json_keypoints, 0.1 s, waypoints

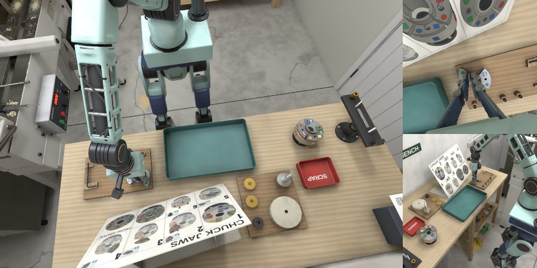R 532 -173 44, -1 -1 -100, 0 -100 1, 9. Base. Camera 742 29 809, -41 5 -91, 16 99 -2
{"arm": {"points": [533.3, -172.3, 164.0, 532.1, -158.9, 43.9, 532.2, -187.8, 44.1]}, "base": [0.0, 0.0, 0.000]}

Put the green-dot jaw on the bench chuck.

{"arm": {"points": [532.6, -172.4, 175.0, 532.2, -163.2, 54.9, 532.2, -183.4, 55.1]}, "base": [-0.1, 0.0, 0.000]}
